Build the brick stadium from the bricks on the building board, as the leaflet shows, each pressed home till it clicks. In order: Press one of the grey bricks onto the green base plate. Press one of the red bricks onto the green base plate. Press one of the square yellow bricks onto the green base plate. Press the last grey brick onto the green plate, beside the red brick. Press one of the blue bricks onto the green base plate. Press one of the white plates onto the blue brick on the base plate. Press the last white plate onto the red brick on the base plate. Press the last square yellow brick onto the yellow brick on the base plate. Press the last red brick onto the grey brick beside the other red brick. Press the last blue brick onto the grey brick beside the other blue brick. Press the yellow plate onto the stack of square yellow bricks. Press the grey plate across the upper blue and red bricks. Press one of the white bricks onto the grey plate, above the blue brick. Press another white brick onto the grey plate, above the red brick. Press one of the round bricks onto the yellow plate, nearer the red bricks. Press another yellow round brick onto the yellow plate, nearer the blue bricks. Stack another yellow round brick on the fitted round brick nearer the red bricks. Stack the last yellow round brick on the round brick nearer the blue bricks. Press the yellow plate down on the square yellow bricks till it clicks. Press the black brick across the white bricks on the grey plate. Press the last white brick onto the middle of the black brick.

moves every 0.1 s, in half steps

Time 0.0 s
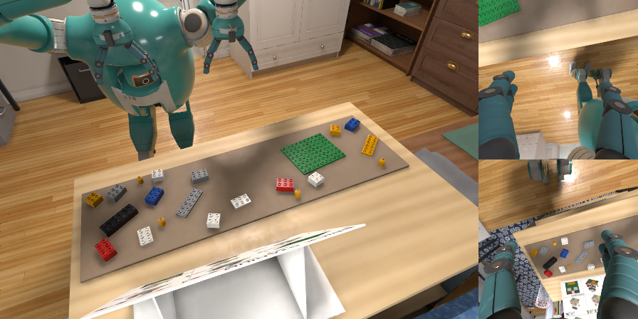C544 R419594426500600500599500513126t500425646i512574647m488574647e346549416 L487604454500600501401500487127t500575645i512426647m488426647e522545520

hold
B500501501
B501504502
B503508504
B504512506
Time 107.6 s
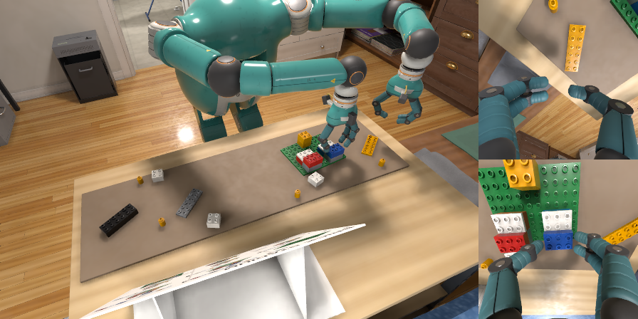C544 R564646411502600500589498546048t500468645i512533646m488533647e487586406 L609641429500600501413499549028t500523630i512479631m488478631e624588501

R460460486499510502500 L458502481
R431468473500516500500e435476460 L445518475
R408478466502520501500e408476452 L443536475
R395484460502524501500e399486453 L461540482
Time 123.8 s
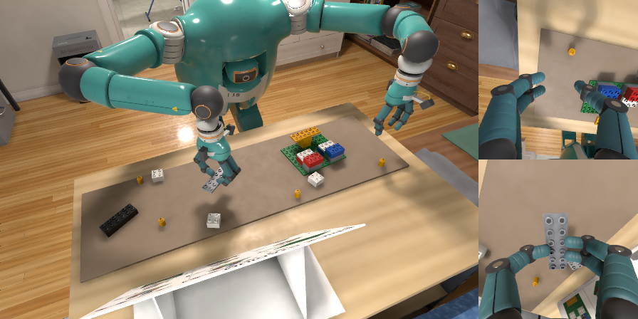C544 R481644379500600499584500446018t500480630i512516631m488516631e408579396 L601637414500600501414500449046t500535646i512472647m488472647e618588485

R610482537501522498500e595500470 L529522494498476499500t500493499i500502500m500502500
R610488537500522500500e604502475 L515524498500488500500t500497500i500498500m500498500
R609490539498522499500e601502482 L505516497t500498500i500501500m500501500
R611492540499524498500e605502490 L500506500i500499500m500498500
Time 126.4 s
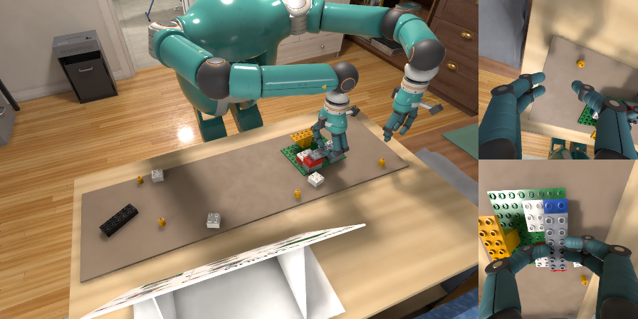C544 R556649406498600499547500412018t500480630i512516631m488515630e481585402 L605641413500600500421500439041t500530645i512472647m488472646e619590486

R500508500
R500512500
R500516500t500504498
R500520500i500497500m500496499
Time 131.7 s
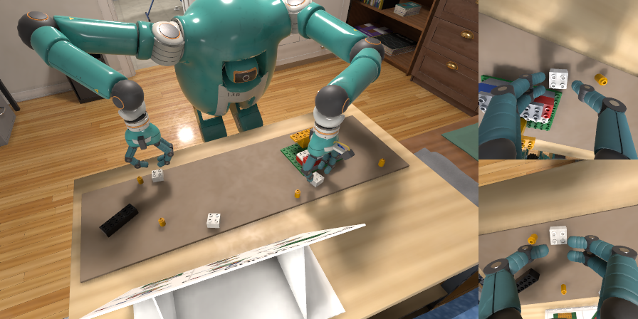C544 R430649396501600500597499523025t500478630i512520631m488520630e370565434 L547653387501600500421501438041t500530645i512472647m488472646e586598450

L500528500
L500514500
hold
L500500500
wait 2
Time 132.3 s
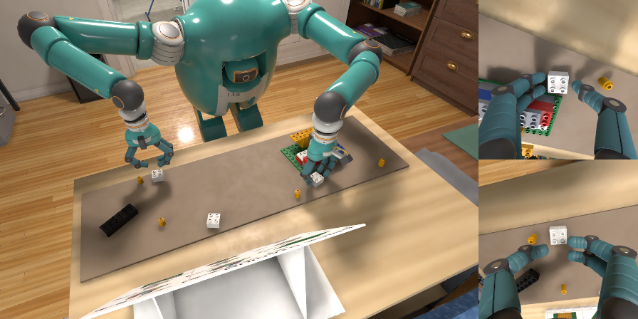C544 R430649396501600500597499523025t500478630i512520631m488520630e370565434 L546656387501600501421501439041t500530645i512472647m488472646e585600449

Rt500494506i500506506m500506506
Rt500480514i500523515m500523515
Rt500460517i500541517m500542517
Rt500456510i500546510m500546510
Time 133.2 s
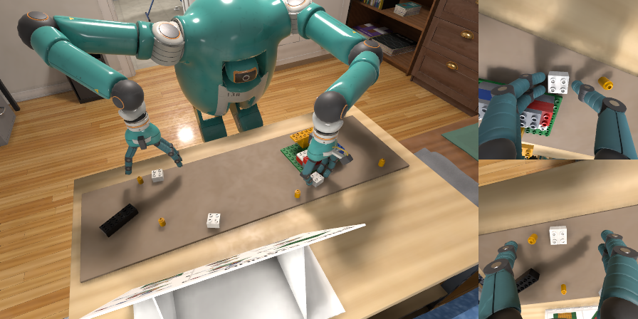C544 R430649396501600500597499523126t500425646i512574647m488573647e370565434 L547656387501600501421501439041t500530645i512472647m488472646e585600449

Rt500512500i500488500m500488500 L501502498t500489500i500512500m500512500
Lt500489500
Rt500510499i500490499m500490499 Lt500497500i500501500m500501500
Rt500507499i500490499m500490499 Lt500493497i500505498m500504498
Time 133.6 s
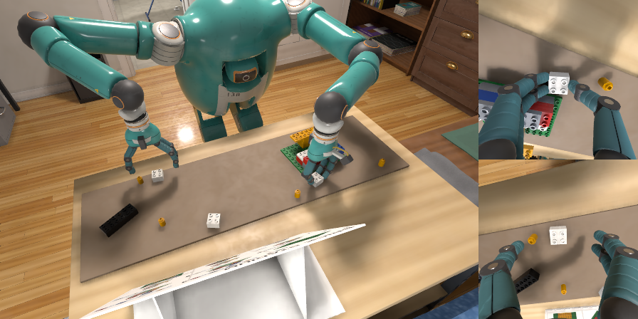C544 R430649396501600500597499523107t500437646i512561647m488561647e370565434 L547656387501600501421501439029t500524646i512478647m488478647e585600449

Rt500506500i500489500m500489500 L500498500t500483493i500513495m500512495
Rt500505500i500489500m500488500 L501476502t500474488i500521492m500521492
Rt500506500i500488500m500488500 L504448507
Rt500507500i500489500m500488500 L514426523500506500500t500474488i500522491m500521492
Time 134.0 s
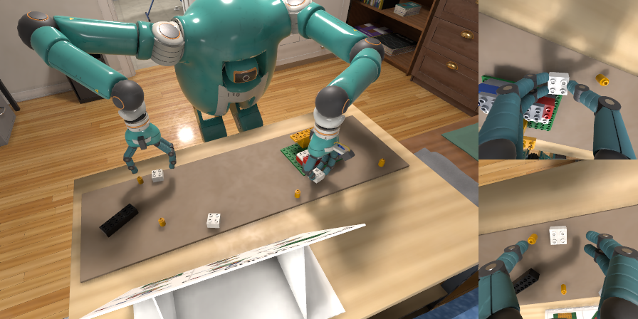C544 R430649396501600500597499523087t500444646i512549647m488548647e370565434 L547651387501600501421501438026t500521644i512479646m488479646e586597450

Rt500508500i500488500m500488500 L529420544500512500500t500475489i500522492
Rt500509500i500488500m500488500 L548434564501518498500
Rt500509500i500488500m500488500 L556460579502522499500m500521492
Rt500509500i500489500m500495500 L553488574502520499500
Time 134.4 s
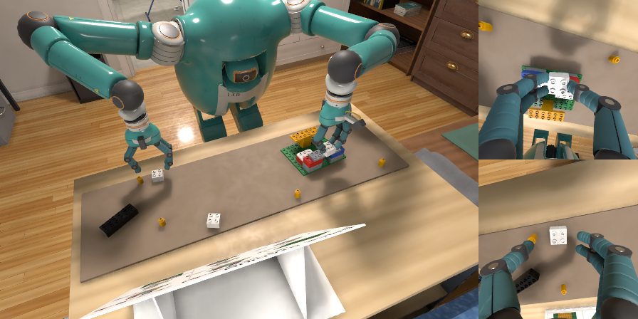C544 R430649396501600500597499523063t500454646i512535647m488534647e370565434 L556637400502600501414502449026t500521644i512479646m488479646e599591459

Rt500509500i500495500m500495500 L541508558502516499500
Rt500511500i500496500m500496500 L523524534
Rt500512500 L509530513
Rt500506499i500493499m500494499 L501522502
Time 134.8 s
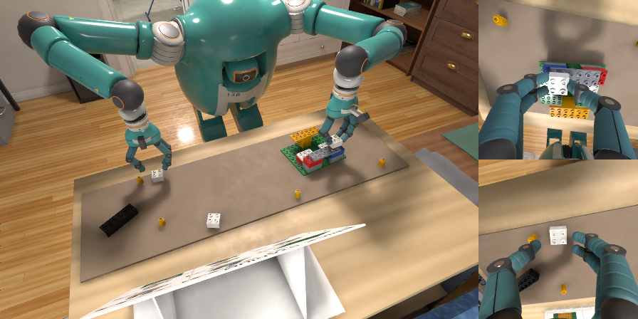C544 R430649396501600500597499523048t500464646i512529647m488529647e370565434 L562640409503600501411503455026t500521644i512479646m488479646e606593466

Rt500503500i500499500m500499500
Rt500506499i500496499m500496499 L500500500
Rt500502500i500502500m500502500
hold
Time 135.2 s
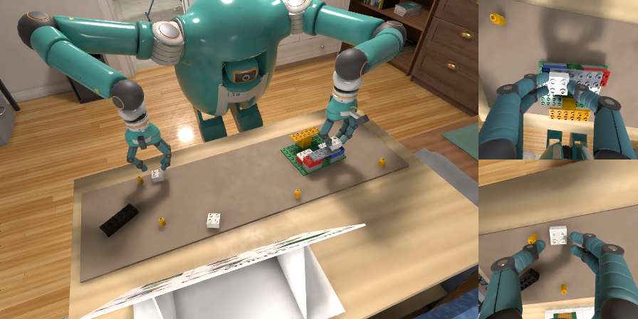C544 R430649396501600500597499523037t500472645i512526646m488526646e370565434 L562642409503600502411503455026t500521644i512479646m488479646e606593466

hold
hold
hold
L501502498501500498500
L503506497499500498500
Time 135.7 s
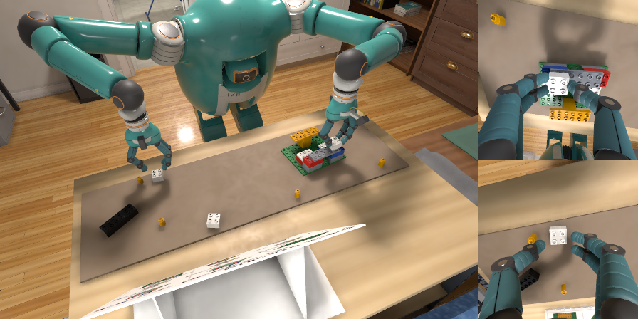C544 R430649396501600500597499523039t500471645i512527646m488528646e370565434 L562642409503600502411504455026t500521644i512479646m488479646e606593466

L501506498499500498500
L500506500
L500506500
L500506500
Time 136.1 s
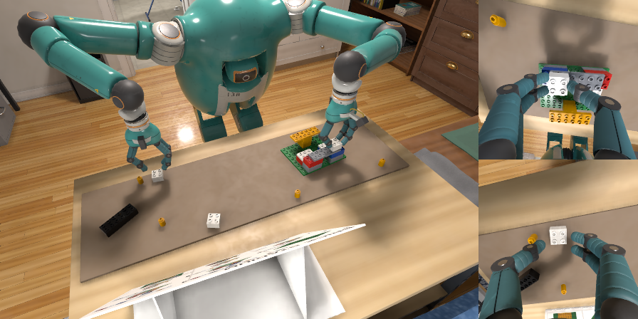C544 R430649396501600500597499523039t500471645i512527646m488528646e370565434 L562643408504600501411504455026t500521644i512479646m488479646e606593466

L500510500
L500516500
L500518500
L500518500
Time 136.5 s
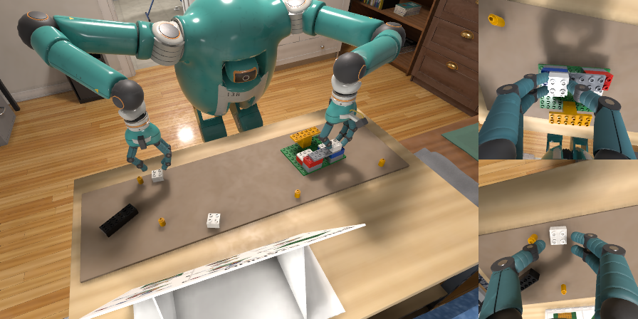C544 R430649396501600500597499523039t500471645i512527646m488528646e370565434 L562644408504600501411504455026t500521644i512479646m488479646e606594466

L500518500
hold
L500518500
hold
L500510500
L500502500
L500500500
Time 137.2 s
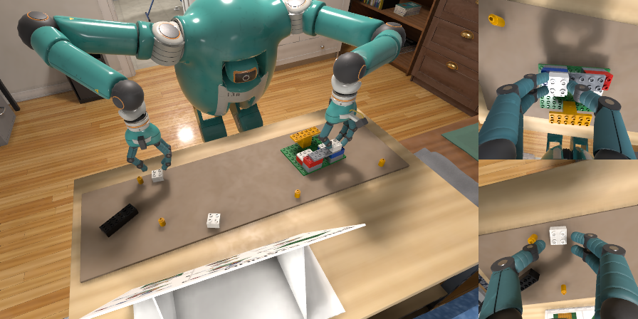C544 R430649396501600500597499523039t500471645i512527646m488528646e370565434 L562644408504600501411504455026t500521644i512479646m488479646e606594465

hold
hold
R500516500 L500500500t500487496i500511497m500511497
R501532498 Lt500499500i500501500m500501500
R501534498 L500500500t500501500i500499500m500499500
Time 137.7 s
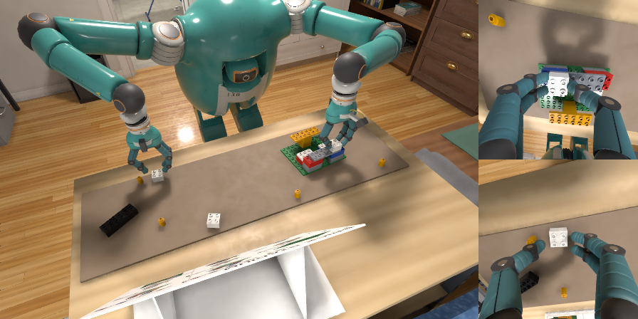C544 R430652395501600500597499523039t500471645i512527646m488528646e370566433 L562644408504600501411504455027t500522645i512478647m488478646e606594466

R501526498 L500498500t500502500i500497500m500497500
R500516500 L500484500t500503500i500497500m500497500
L500468500t500505500i500494500m500495500
L500464500t500505500
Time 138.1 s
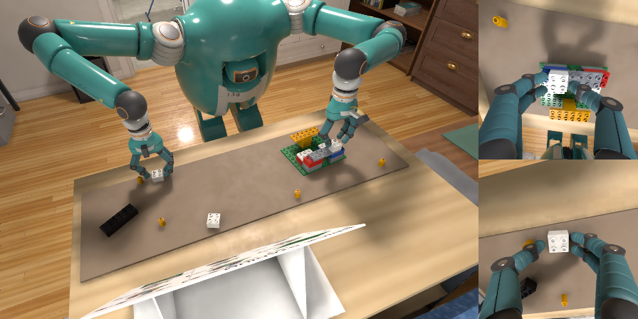C544 R430656395501600500597499523039t500471645i512527646m488528646e371567431 L562641408504600501411504455034t500526645i512475647m488474646e605592465

L500472500
L500486500
Lt500501501m500499500
hold
hold
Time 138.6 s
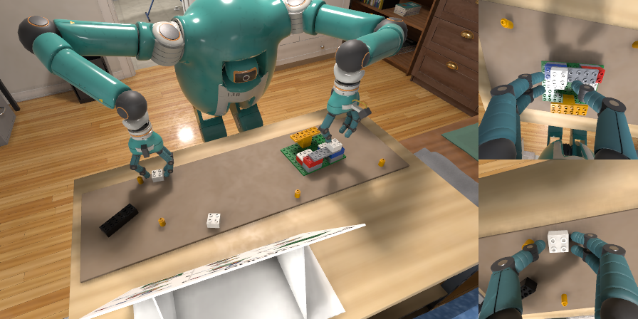C544 R430656395501600500597499523039t500471645i512527646m488528646e371567431 L562637408504600501411504455042t500530646i512471647m488471647e605590465

Rt500508500i500492500m500492500 L516492496500494500500t500495500i500506500m500505500
R500502500t500511500i500489500m500489500 L536484492499486502500t500494500
Rt500511500i500488500m500489500 L562484487499476504500i500506500
Rt500504499i500497499m500498499 L582492483499468504500t500496500i500505500m500505500
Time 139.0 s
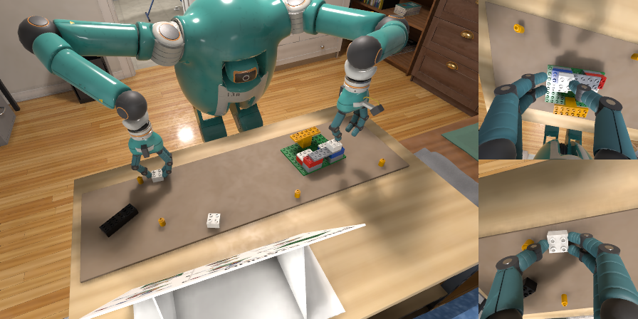C544 R430656395501600500597499523028t500477646i512522647m488522647e371567431 L569634407503600501416503446032t500525646i512476647m488476646e607589468

Rt500514494i500490496m500491496 L592502480499466502500t500493498i500506498m500505499
R500498500t500524488i500483492m500483493 L592508480498466501500t500498500i500502500m500503500
R502478499t500526488i500480492m500481493 L580516482498470501500m500501500
R513456500t500526488i500478492m500479493 L560522487498476501500
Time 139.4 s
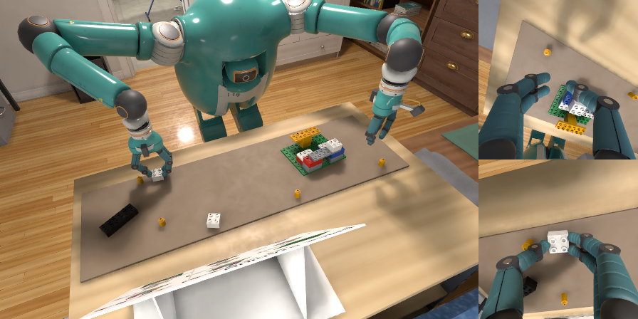C544 R430655395501600500597499523026t500479645i512521646m488522646e370566432 L587635403501600500430501428024t500520645i512480646m488479646e611589472

R541444502500496500500 L536528492498486499500
R574444505500494500500 L516528496500494500500
R603452506500494500500m500479492 L504518499500498500500
R622462505500494500500e565530403 L501506498
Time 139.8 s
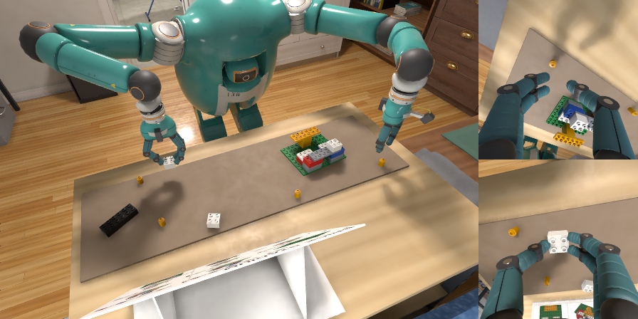C544 R441643396501600500597499526025t500479645i512521646m488522646e375569423 L593641401500600500437500422026t500522646i512479647m488479646e611592473

R628472505501492498500e589528397
R629478507501492498500e602526403
R629484507501492498500e614522413
R630486506500492500500
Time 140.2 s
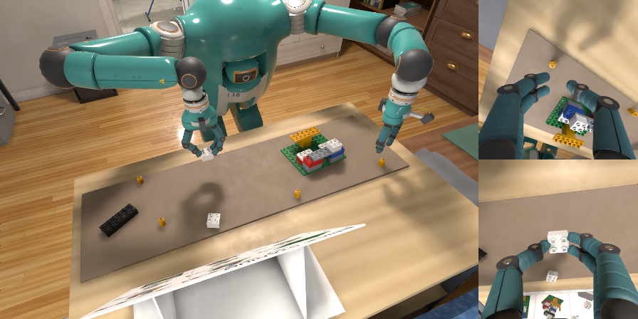C544 R473637398501600500595499532025t500479645i512521646m488522646e397575402 L593641401500600500437500422026t500522646i512479647m488479646e611592473

R630490506500494500500
R631494508501492498500
R631496508501492498500e627506467
R632498506501492498500
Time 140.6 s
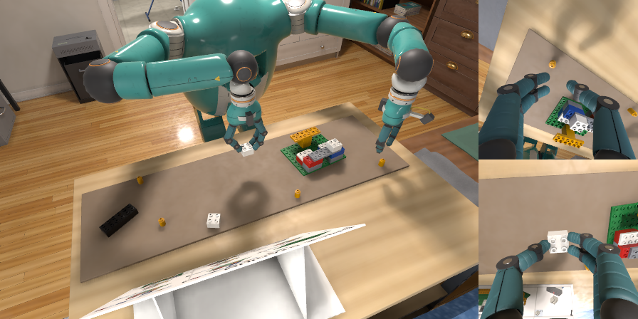C544 R501635400501600501593499537025t500479645i512521646m488522646e425578391 L593641401500600500437500422026t500522646i512479647m488479646e611592473

R632498506499492498500
R629502507499492498500
R627506507501492496500
R622508505501492496500e616506522
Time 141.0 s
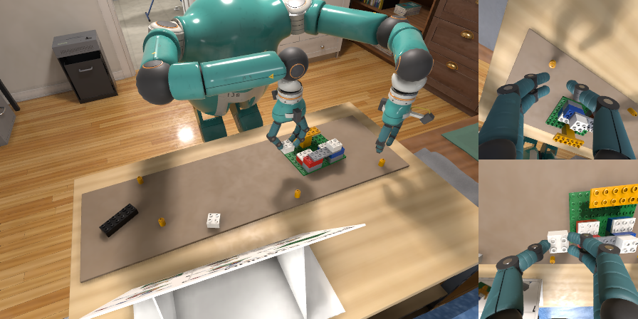C544 R530636401502600501590498543025t500479645i512521646m488522646e454580391 L593641401500600500437500422026t500522646i512479647m488479646e611592473

R603512504499494498500
R580516503499496498500
R548524502
R519526499
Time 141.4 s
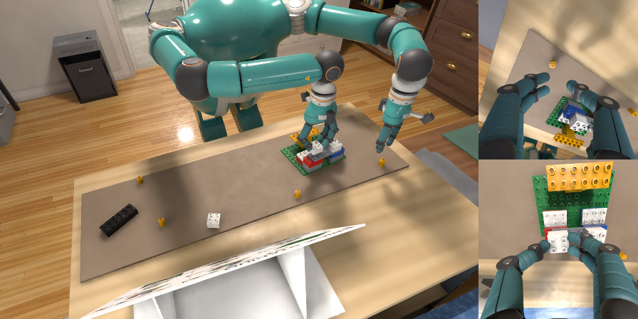C544 R547639403502600501589497546025t500479645i512521646m488522646e471582396 L593641401500600500437500422026t500522646i512479647m488479646e611592473

R504518499
hold
hold
hold
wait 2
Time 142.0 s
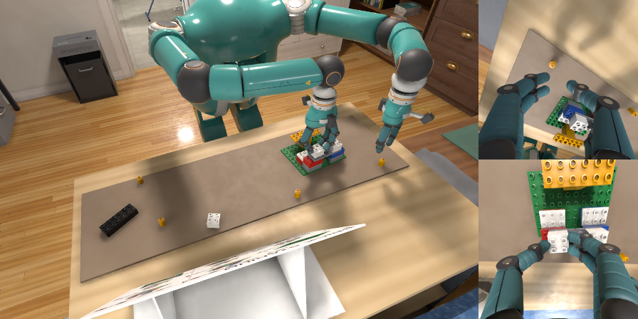C544 R548642402503600501589497546025t500479645i512521646m488522646e471584396 L593641401500600500437500422026t500522646i512479647m488479646e611592473

hold
R501502498
R501502496499502502500
R501504496
hold
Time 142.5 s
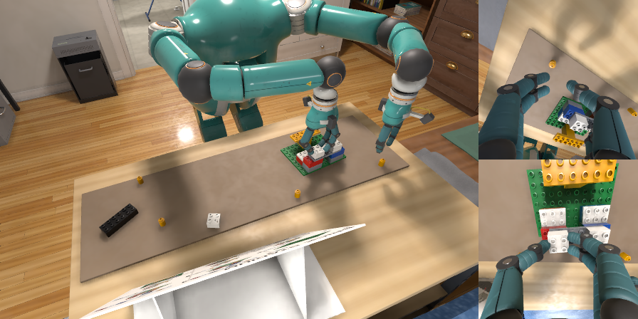C544 R548642402502600501589498545025t500479645i512521646m488522646e471584397 L593641401500600500437500422026t500522646i512479647m488479646e611592473

R500506500
R500508500
R500512500
R500516500
R500520500
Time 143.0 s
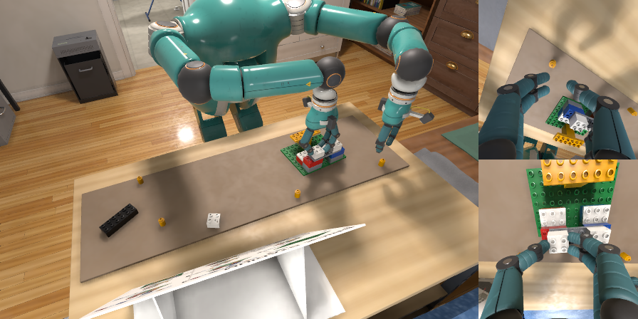C544 R548643402503600501589497545025t500479645i512521646m488521646e471584397 L593641401500600500437500422026t500522646i512479647m488479646e611592473

R500524500
R500526500
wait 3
R500516500
R499508502
R499508502
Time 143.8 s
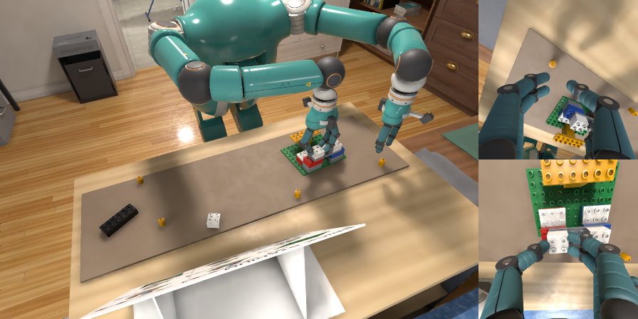C544 R548643402502600501589497545025t500479644i512521646m488521646e471584397 L593641401500600500437500422026t500522646i512479647m488479646e611592473

hold
hold
R500502500
R500498500
R499498502
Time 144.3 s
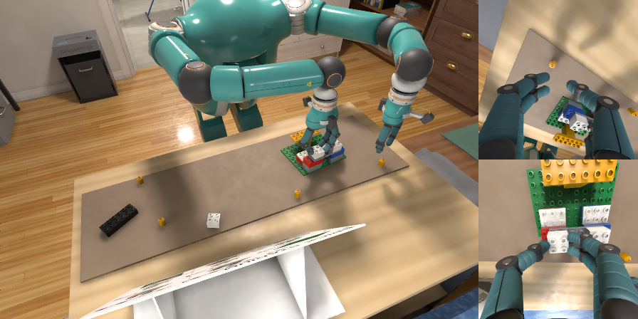C544 R548642402502600501589498545025t500479644i512521646m488521646e471584397 L593641401500600500437500422026t500522646i512479647m488479646e611592473

R501498502498500501500
R501500502
R500504500
R498508499
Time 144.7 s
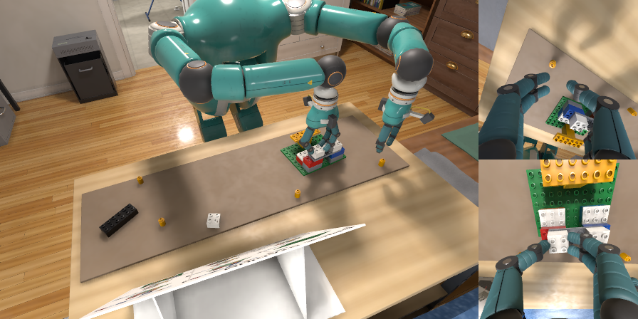C544 R548642402502600500589499545025t500479644i512521646m488521646e472584397 L593641401500600500437500422026t500522646i512479647m488479646e611592473

R500508500
R500512500
R500516500
R500518500
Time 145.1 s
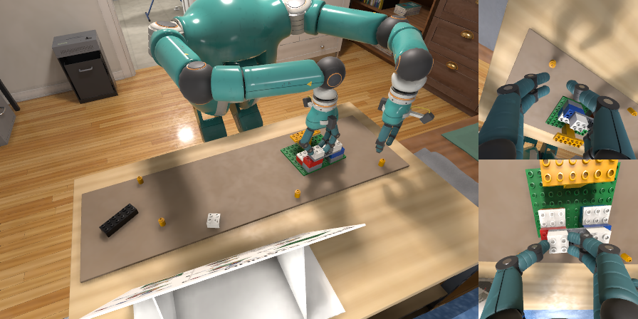C544 R548643402502600500589498545025t500479644i512521646m488521646e472585397 L593641401500600500437500422026t500522646i512479647m488479646e611592473

R500520500
R500518500
R500520500
Re504504501
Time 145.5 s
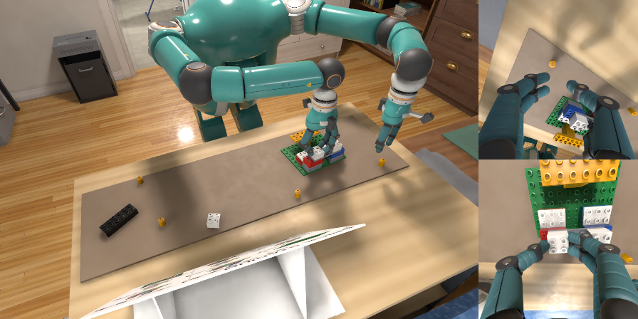C544 R548644402502600500589498545025t500479644i512521646m488521645e472585397 L593641401500600500437500422026t500522646i512479647m488479646e611592473

R500518500
R500510500
R500502500
R500502500
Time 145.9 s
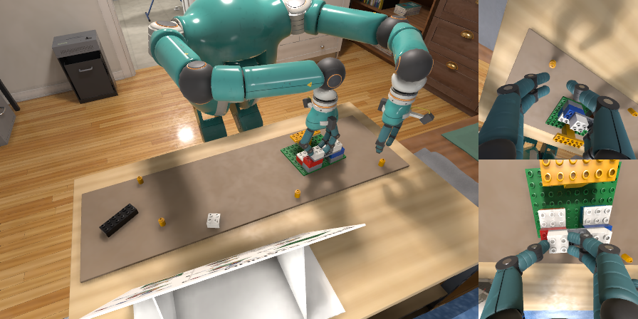C544 R548643402502600500589499545025t500479644i512521646m488521646e472584397 L593641401500600500437500422026t500522646i512479647m488479646e611592473

R500502500
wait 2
Rt500520492i500484495m500485495
R500500500t500507498i500494499m500495499
Rt500499500i500501500m500501500
R500498500t500498500i500502500m500502500
R500480500t500497500i500503500m500503500
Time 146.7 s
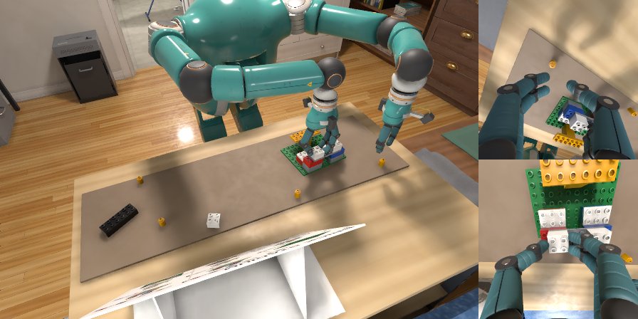C544 R548643402502600500589499545030t500477645i512523647m488523646e472584397 L593641401500600500437500422026t500522646i512479647m488479646e611592473

R494460498t500496500i500504500m500504500
R471460487t500495500i500505500m500504500
R441474474m500504500
R410484458t500497500e412486472
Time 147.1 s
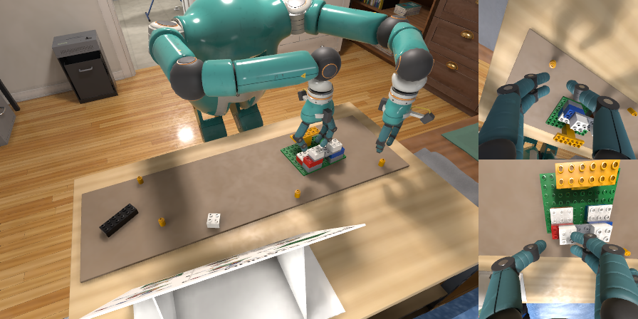C544 R542636399502600500589499545038t500472645i512528647m488527646e465581395 L593641401500600500437500422026t500522646i512479647m488479646e611592473

R388490450e393488472
R378494447t500499501e381492479
R378496447501498502500
R378498447
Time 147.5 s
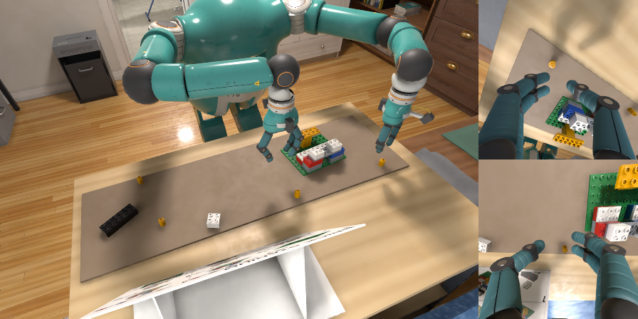C544 R517634388502600500589499545041t500470645i512528647m488529646e440579390 L593641401500600500437500422026t500522646i512479647m488479646e611592473

R379502445
R379504445e391496515
R378506447e393492524
R378506447e399494530
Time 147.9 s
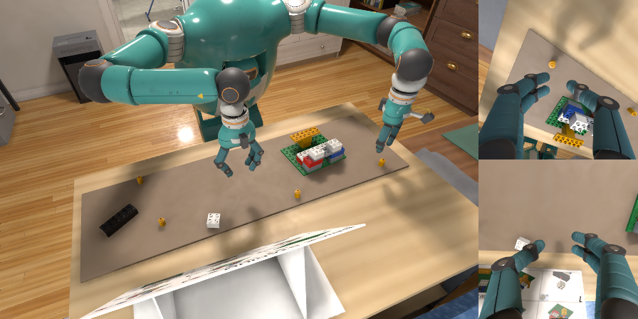C544 R490635376501600500589499546041t500470646i512528647m488529646e416578393 L593641401500600500437500422026t500522646i512479647m488479646e611591473

R379510445499498502500e411496534
R381512445e420492537
R381516445
R383522446
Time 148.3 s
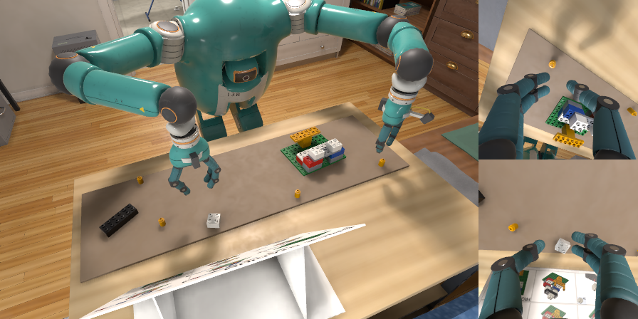C544 R464637364501600500589499546041t500470646i512528647m488529646e398577401 L593641401500600500437500422026t500522646i512479647m488479646e611591473

R386526449
R404532457499498502500
R426538467
R458538481
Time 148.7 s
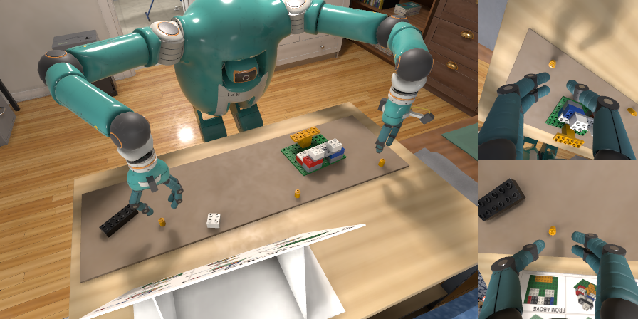C544 R443645354500600500588500547041t500470646i512528647m488529646e389578406 L593641401500600500437500422026t500522646i512479647m488479646e611591473

R481532492
R497520497
hold
R500500500
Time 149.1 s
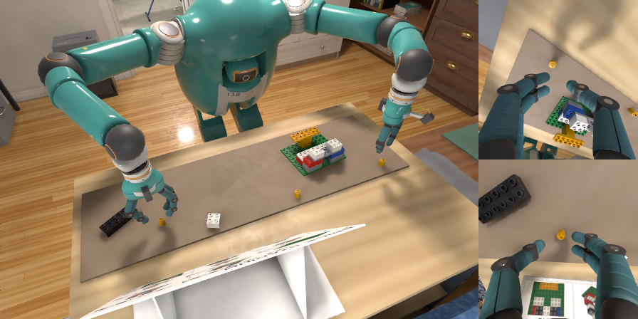C544 R441649353500600500588500547041t500470646i512528647m488529646e389580407 L593641401500600500437500422026t500522646i512479647m488479646e611591473

hold
hold
hold
R501514502t500506500i500495500m500496501
R501526504498500499500
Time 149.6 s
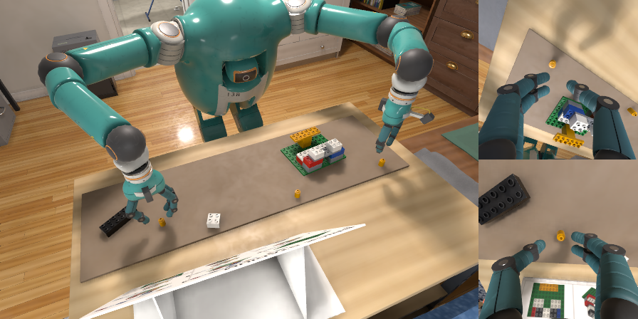C544 R441651354500600500588500547037t500473646i512527647m488528647e388580407 L593641401500600500437500422026t500522646i512479647m488479646e611591473

R501532504t500506500i500495500m500496500
R499528502t500504500i500495500m500494500
R500518500t500506498i500496499m500495499
Rt500501500i500498500m500497500
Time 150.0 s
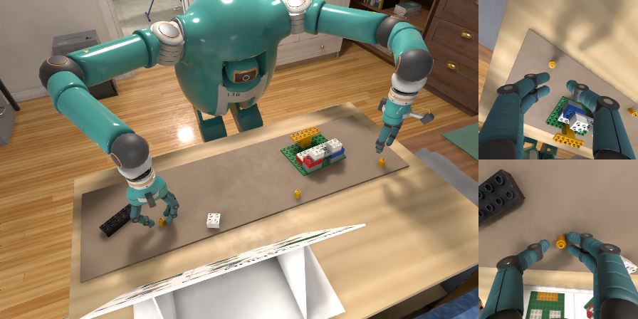C544 R441656354500600499588500547025t500479645i512521646m488522646e388582407 L593641401500600500437500422026t500522646i512479647m488479646e611591473

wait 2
R500502500t500505500i500496500m500495500
Ri500495500
Rm500495500
Rt500505500i500495500m500495500
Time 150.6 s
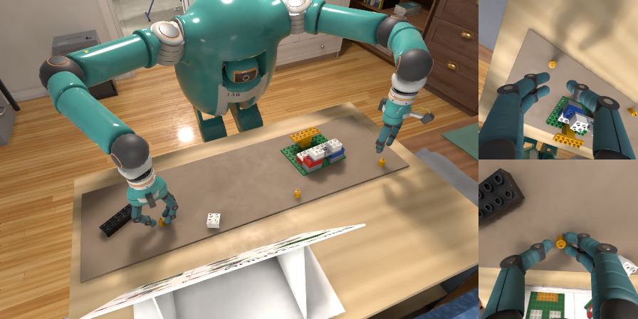C544 R441656354500600499588500547017t500483645i512517646m488517647e388582407 L593641401500600500437500422026t500522646i512479647m488479646e611591473

Rt500505500i500495500m500495500
Ri500495500m500495500
Rt500505500i500495500m500495500
R502496501t500502500i500495500m500495500
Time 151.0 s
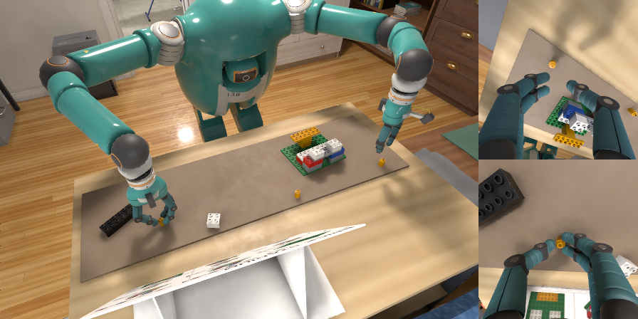C544 R441656354500600499588500547008t500487646i512513647m488513647e388582406 L593641401500600500437500422026t500522646i512479647m488479646e611591473

R503478503i500499500m500499500
R508456507t500504498i500497499m500496498
R532442524501498498500t500509496i500496498m500494497e503474503
R560442545t500510495i500494497m500492496
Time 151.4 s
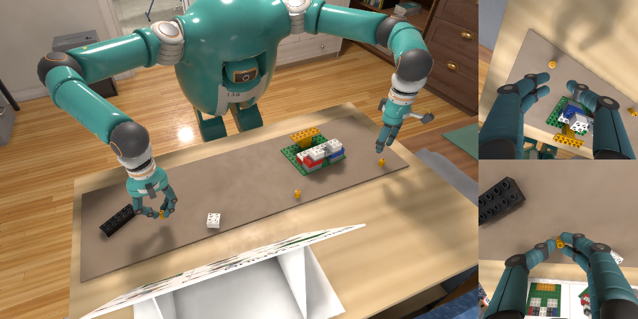C544 R444648356501600499588500548006t500488645i512511647m488511647e388579407 L593641401500600500437500422026t500522646i512479647m488479646e611592473

R580450560502496501500m500493497
R594462570502494499500t500509496i500492497m500493497
R601470574502494499500m500493498
R604478577502494499500
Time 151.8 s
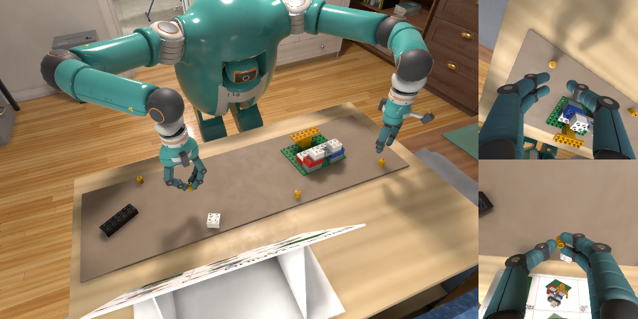C544 R463639371501600500586499551004t500489645i512511646m488511646e394577403 L593641401500600500437500422026t500522646i512479647m488479646e611592473

R604482577502494499500e561502462
R604486577501494498500e572498463
R604490577501494498500e579498465
R604494577502494499500
